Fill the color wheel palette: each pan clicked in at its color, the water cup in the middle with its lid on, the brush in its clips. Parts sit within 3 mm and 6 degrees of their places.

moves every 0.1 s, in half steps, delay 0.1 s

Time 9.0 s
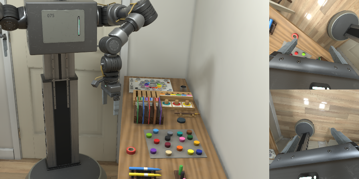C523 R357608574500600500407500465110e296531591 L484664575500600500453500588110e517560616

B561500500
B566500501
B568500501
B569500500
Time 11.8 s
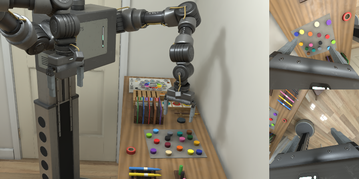C523 R452608497500600500440500420110e392531479 L560664566500600500413500549110e567560616

R495502497 L496498495
hold
hold
L502500501
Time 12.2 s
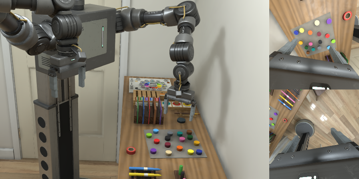C523 R453608497500600500441500420110e395531478 L560664567500600500413500548110e566560619

hold
hold
hold
hold
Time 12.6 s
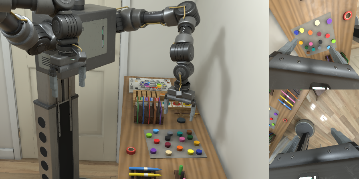C523 R453608497500600500441500420110e395531478 L560664567500600500413500548110e566560618

L493508503500500500460
L486520508500500500460
L472540515500500500460
L461558521500500500460
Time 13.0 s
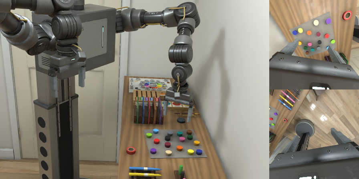C523 R453608497500600500441500420110e395531478 L558667568500600500413500548094e566561618

L451572526500500500460
L444578529500498500467
L445578527e507578500
L449574525
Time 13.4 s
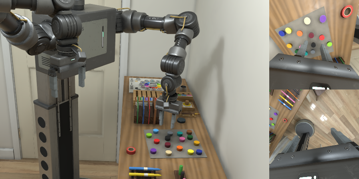C523 R453608497500600500441500420110e395531478 L548682573500600500412500548039e568571617

L461560521
L473546514
L486532508
L493522503
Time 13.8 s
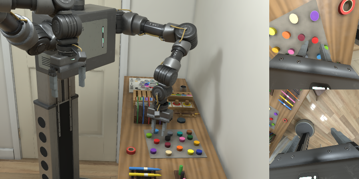C523 R453608497500600500441500420110e395531478 L540694577500600500412500548039e568584616

L500512500
L501506498
L500504500
hold
